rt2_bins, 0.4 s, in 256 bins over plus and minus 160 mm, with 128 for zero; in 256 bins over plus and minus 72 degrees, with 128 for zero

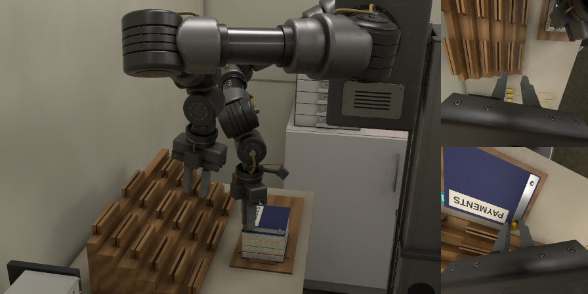R 309 57 109, 0 0 -100, -57 82 0, 19. L 408 195 259, 13 -8 -99, -98 15 -14, 28. Base. Camera 101 1290 830, 21 -90 -38, -98 -22 0

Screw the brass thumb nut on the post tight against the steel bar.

0 128 128 128 128 128 128 177 128 128 128 128 128 128 191 128 128 128
